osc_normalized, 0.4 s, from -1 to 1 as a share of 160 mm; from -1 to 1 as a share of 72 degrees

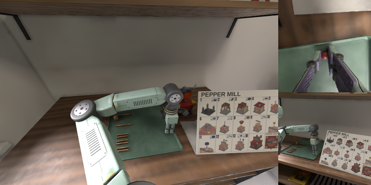R 573 -144 27, 1 -12 -99, -100 -4 0, 16. Base. Camera 244 5 495, 82 5 -57, 6 -100 0

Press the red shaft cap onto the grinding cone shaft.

[0.007, 0.004, 0.072, 0.000, 0.000, 0.000, 0.87, 0.000, 0.000, 0.000]
